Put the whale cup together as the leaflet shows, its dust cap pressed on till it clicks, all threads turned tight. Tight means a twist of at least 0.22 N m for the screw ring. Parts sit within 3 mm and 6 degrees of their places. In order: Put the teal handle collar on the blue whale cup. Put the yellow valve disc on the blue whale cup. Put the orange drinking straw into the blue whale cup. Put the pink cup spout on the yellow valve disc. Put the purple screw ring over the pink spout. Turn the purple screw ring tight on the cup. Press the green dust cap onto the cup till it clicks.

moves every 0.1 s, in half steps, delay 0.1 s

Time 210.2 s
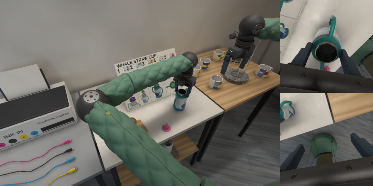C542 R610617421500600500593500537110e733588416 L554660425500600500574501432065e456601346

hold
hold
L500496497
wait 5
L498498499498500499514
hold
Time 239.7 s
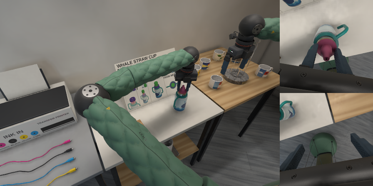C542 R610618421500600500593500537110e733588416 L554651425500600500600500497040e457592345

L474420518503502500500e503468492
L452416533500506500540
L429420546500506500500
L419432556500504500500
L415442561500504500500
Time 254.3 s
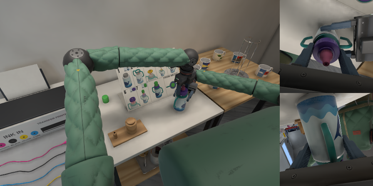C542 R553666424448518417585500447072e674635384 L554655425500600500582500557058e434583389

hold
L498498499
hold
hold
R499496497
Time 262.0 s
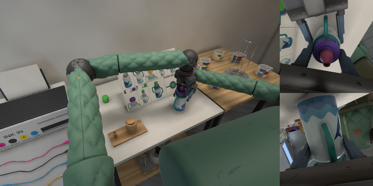C542 R553666424447517417584500446072e674635384 L554656425500600500535500406058e432596392

L499498497499616502500e508526507
L499498497500616500500
L497498497500620500500e504528506
L497498497500618500500
L499498497500616500500e504528506
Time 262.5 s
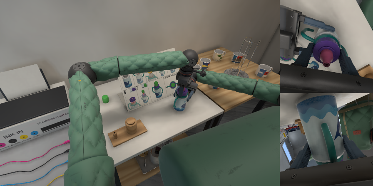C542 R553666424447517417584500446072e674635384 L554656425500600500446500416058e432600393

L499498497500618500500
L499498497500620500500e507520505
L497498497500618500500
L497498497500620500500
R498496499 L496498499500616500500e507522505
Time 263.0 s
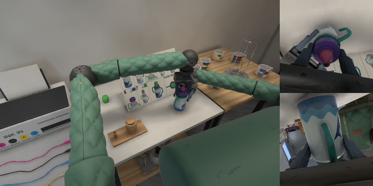C542 R553666424447517417584500446072e674635384 L554656425500600500401500516058e432606394

L498498499499616502500
L499498497500618500500
L499498497500610500514e505522504
L497498497500570500500
hold
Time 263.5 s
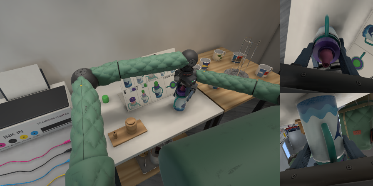C542 R553666424447517417584500446072e674635384 L554656426500600500449500586061e432609394

hold
L499496497500492500500
L499496497500454500500
L499496497500412500500e504500501
L499496497500386500500
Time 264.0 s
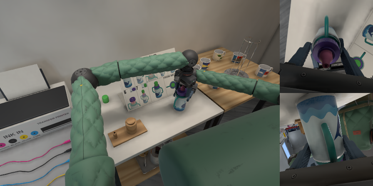C542 R554666424447517417585500447072e674635384 L554657425500600500429500571072e432608394

L499496497500382500500e508490501
L499498497500380500500
L498496499502382501500
L498496499502384501500e504496501
L499496497500382500500e508486501
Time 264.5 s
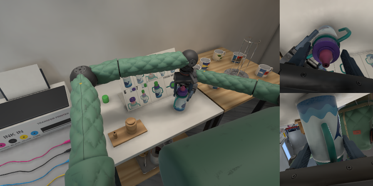C542 R554666424447517417585500447072e674635384 L554656426500600500403500476072e432604393

L499496497500380500500
L499498497500382500500
L499498497500384500500e508492501
L497496497500384500500
L499494497500382500500
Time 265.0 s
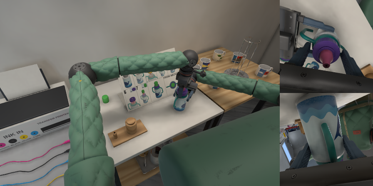C542 R553666424447517417585500447072e674636384 L554656425500600500473500404072e432599393

L499498497500382500500e508490501
L499498497500382500500
L499496497500382500500
L499496497500382500500e506488500
L496498499502382501500
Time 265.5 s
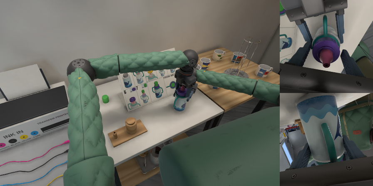C542 R554666424447517417585500447072e674636384 L554656425500600499562500422072e433596392

L497496497502384501500e511482500
L499496497501392498500
L499496497501430498500
L498498499500470500500
hold
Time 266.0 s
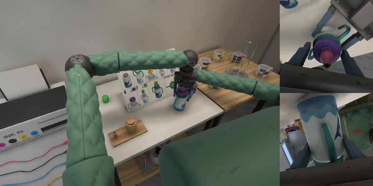C542 R553666424447517417585500447072e674635384 L554656425500600500600500494072e433590391

L499496497500500500479
hold
hold
hold
hold
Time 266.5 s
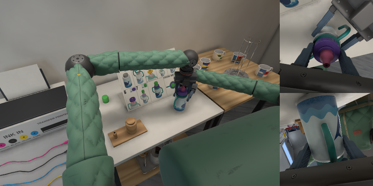C542 R553666424447517417584500446072e674635384 L554656425500600500600500494058e433590391

hold
L498496499500500500493
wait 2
L499498497500544500500e502518505
L499498497500588500500
L499498497500612500500e505530508
L499498497500610500500
L499498497500610500500e503532508
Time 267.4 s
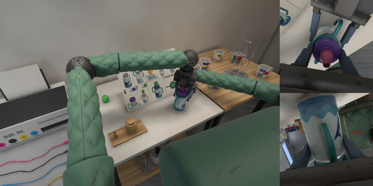C542 R554666424447517417584500446072e674635384 L554656425500600500579500439058e433594392

L499498497500610500500
L499498497498612499500e506526507
L499498497498610499500
L499498497500612500500
L499498497500610500500e506528507
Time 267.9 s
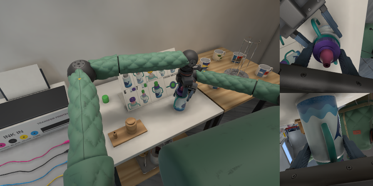C542 R554666424447517417585500447072e674635384 L554657426500600500493500400058e432599393

L499498497498612499500
L499498497498610499500
L500498496500610500500e509522505
L500498496500612500500
L500498496500612500500
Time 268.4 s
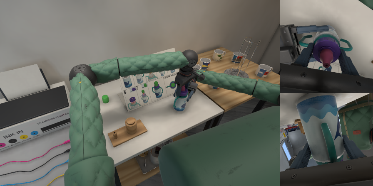C542 R553666424447517417585500447072e674636384 L554657426500600500413500450058e432604393

L497498497500608500500e509522505
L497498497500582500500
L497498497500558500500
L499498497499542502500
L499498497499540502500
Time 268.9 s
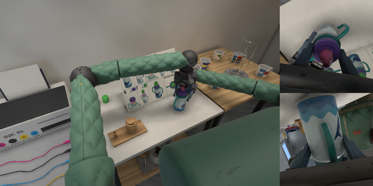C542 R553666424447518417584500446072e674636384 L554657426500600500402500522058e432607394

L499498497500540500500
L497498497500538500500e507506503
L497498497500538500500
L497498497500540500500
L497498497500538500500
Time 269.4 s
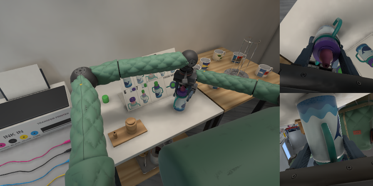C542 R553666424447518417584500446072e674636384 L554657426500600500416500554058e432607394

L497498497500538500500
R499496497500500500500 L499498497500494500500
hold
hold
hold
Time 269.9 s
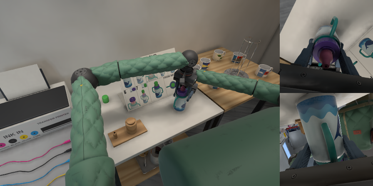C542 R554666424447517417584500446072e674636384 L554657425500600500421500561058e432608394

hold
L498496499500508500500
L498496499500518500500
L499496497501516498500
hold
L499496497500506500500
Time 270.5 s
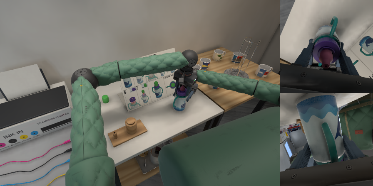C542 R553666424445517418583500444072e675636383 L554657426500600500424500565058e432609394

hold
hold
L499498497501504498515
Le504502501
hold
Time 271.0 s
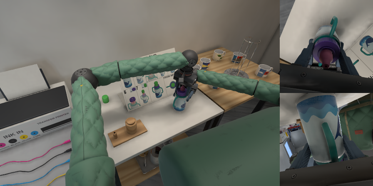C542 R553666424445518418583500444072e675635383 L554657426500600500424501566058e432608394

hold
L499492497500504500500
L497466497
L495438496500500500500
L486426492500492500500
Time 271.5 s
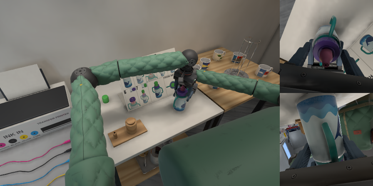C542 R553666424447517417584500446072e674636384 L554655426500600500426501567073e432607394

L472428485500486500500
L442440473500482500500e450476479
L414454463500482500500e427480468
L395464460500484500500e411490459
L395474462500484500493e409502457
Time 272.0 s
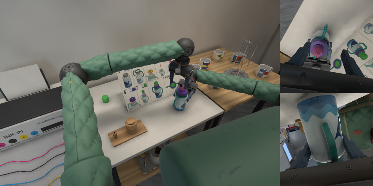C542 R553666424447518417584500446072e674635384 L543639421500600500419500558073e422598389

L390482469500486500500e409506452
L389488472500486500500e409512448
L390492479499488502500e413516447
L390494486499488502500e416518444
L387498493498488499500e420520441
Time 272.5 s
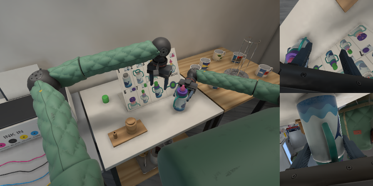C542 R553666424447518417584500446072e674636384 L513635414500600500412500547066e392599372

L387502500498488499500e421522438
L388506507500488500500e429520439
L389510511499488502500e437522442
L390510520499488502500e440524443
L394514526500490500500e451526449
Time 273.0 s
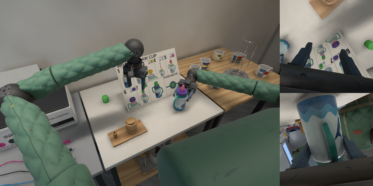C542 R553666424447517417584500446072e674636384 L487637415501600500407501538066e376602358

L393518534502488501500e458528454
L398520538502488501500e467522462
L399524545500488500500
L407528548500488500500
L410534551499486502500
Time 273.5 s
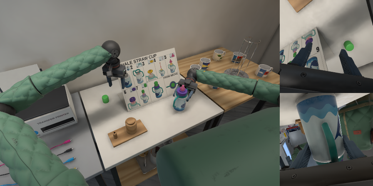C542 R553666424447518417584500446072e674636384 L460642425501600500404501528066e364607345

L413542554501486503500
L422550554502484501500e495526496
L431562553502484501500e499526502
L451574539502484501500e503530508
L469582525502484501500e503534508
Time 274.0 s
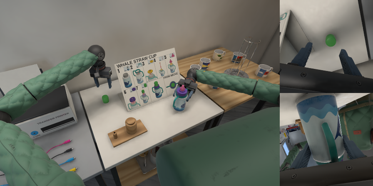C542 R553666424447518417584500446072e674636384 L437656440501600500401501514066e360615340

L486576510
L497552503
L503526497
L503506497
hold
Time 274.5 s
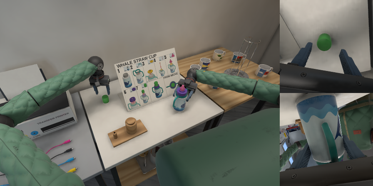C542 R553666424447518417584500446072e674636384 L434671442501600500400501508066e359619339

hold
R501498498
L503496499
L504496500
hold
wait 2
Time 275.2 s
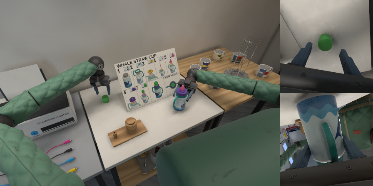C542 R553666424447517417584500446072e674636384 L435671442500600500400500508066e360619340

L504516501
L507536503
L506550500
L503548499
L501540498e508516512
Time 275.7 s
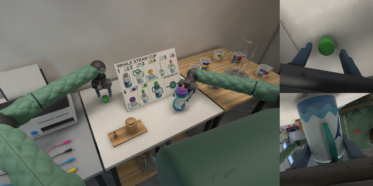C542 R553666424447517417584500446072e674636384 L435680443500600500400500508066e360623341

L501530498
L501516498
hold
hold
L503496499499500502469
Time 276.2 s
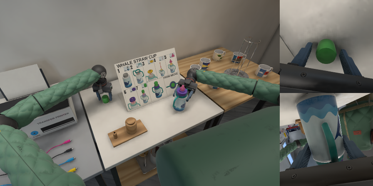C542 R553666424447517417584500446072e674635384 L435685443500600500400500508066e360624341

hold
hold
hold
hold
hold
L501464498
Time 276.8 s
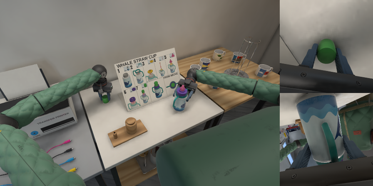C542 R553666424447517417584500446072e674635384 L436685443500600500400500508040e361624341

L501432498
L501400498
L501394496e508464512
L501396496e511462515
L505408491e510466512
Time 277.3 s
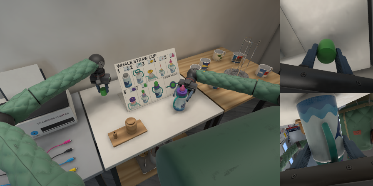C542 R553666424447518417584500446072e674636384 L435663443500600500400500508040e360616341

L522422470
L542436445
L558452426
L567460419
L576468420e504486506
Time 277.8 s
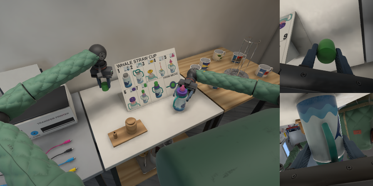C542 R553666424447517417584500446072e674636384 L446648429499600501400499508040e359611339

L579474421
L587476424
L589480429
L595480436
L599482442e536486550
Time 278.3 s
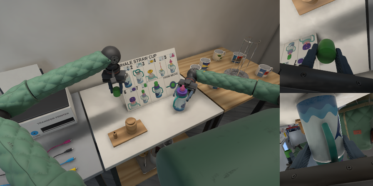C542 R553666424447517417584500446072e674636384 L468643411499600500400499508040e363607344

L603484454e547484561
L609484462e557480569
L609486473e566484574
L612486481e574488580
L614488494e583488581
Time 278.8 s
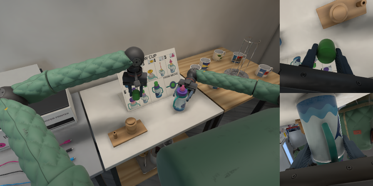C542 R553666424447517417584500446072e674636384 L492640402499600500400499508040e374602356

L611490506e588490578
L611490517501500498500e593492576
L610490525e597490571
L605492534
L602492541
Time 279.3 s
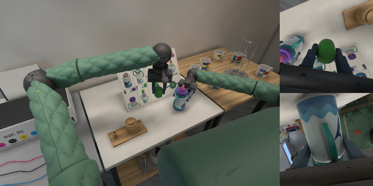C542 R553666424447517417584500446072e674636384 L524638407500600500400500508040e402596378

L597492548
L595494554e598498551
L591494558e601496545
L585492558e596498539
L566496547
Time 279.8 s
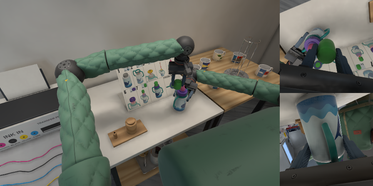C542 R553666424447517417584500446072e674636384 L546637420500600499400500508040e423594388

L543496534
L521496519
hold
hold
hold
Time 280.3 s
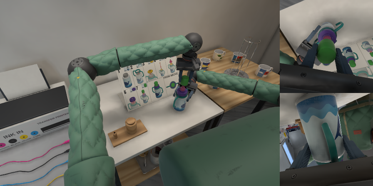C542 R553666424447517417584500446072e674636384 L555636426500600500400500508040e434594392

hold
hold
L495498496
hold
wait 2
L501520498501500509500
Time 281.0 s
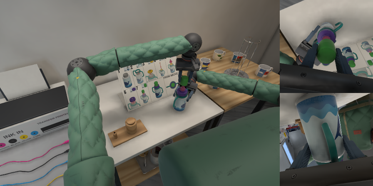C542 R553666424447517417584500446072e674636384 L554637426500600500400500508040e433595392

L503544497502500518500
L506548496500500522500
L503538497502500518500e536506512
L499524497e523502507
L497514497501500503500e511508504
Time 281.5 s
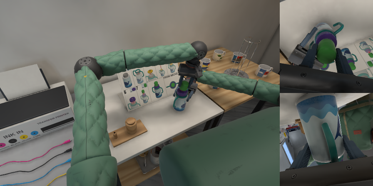C542 R553666424447517417584500446072e674636384 L555646426486599501401486508041e440595394

L493506497
L488502498499500497500
L490500498499500485500
L492500499499500474500
L494500498498500478500
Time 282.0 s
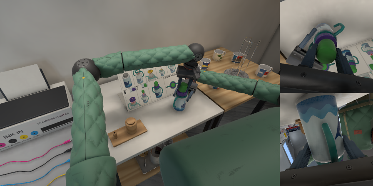C542 R553666424447517417584500446072e674636384 L554648426496600501400496508042e434599393

L498500499
L503498499
hold
hold
hold
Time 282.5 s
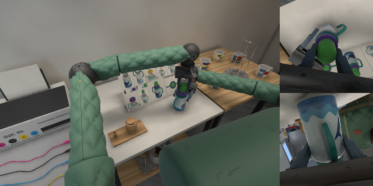C542 R553666424447517417584500446072e674636384 L554649426500600499400500508042e433601393

L497502497
L497508497
L499514497
L498518499
hold
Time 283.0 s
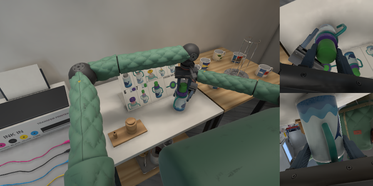C542 R553666424447517417584500446072e674636384 L554649426500600500400500508043e433601393

hold
hold
L497514497500500500490
L497518497
L499520497
hold
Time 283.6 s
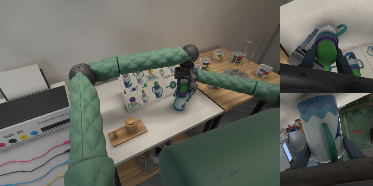C542 R553666424447517417584500446072e674636384 L554650426500600500400500509042e432602393

hold
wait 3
L497522497
L497526497
L497528497
hold
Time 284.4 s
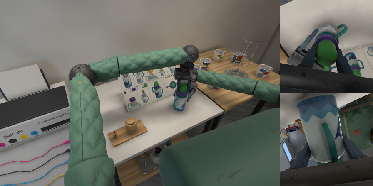C542 R553666424447517417584500446072e674636384 L554651426500600500400500508042e433603393

L497522497500498500500
hold
hold
L497510497
L497502497
L497494497e504500501
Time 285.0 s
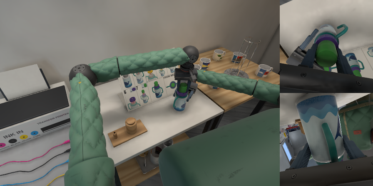C542 R553666424447517417584500446072e674636384 L554652426500600500400500508042e432603393

L497486497
L497478497
L499472497
hold
hold
